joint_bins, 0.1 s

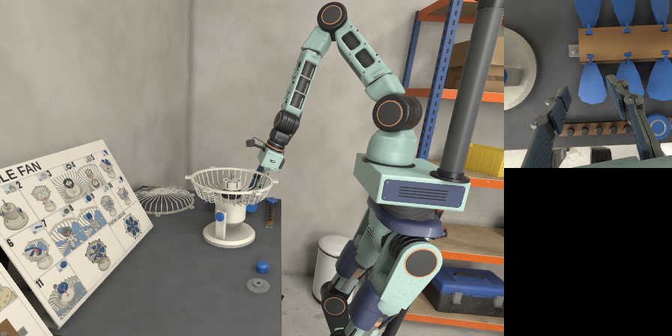R joints 42 39 30 136 49 -16 -84, 440 -85 76, 34 -1 -94, 20 -97 9, 58. Torso joints 427. Base. Camera 369 941 449, 7 -96 -26, -99 -10 7

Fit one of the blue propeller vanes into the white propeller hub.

131 132 130 127 122 125 128 107 128 128 128 128
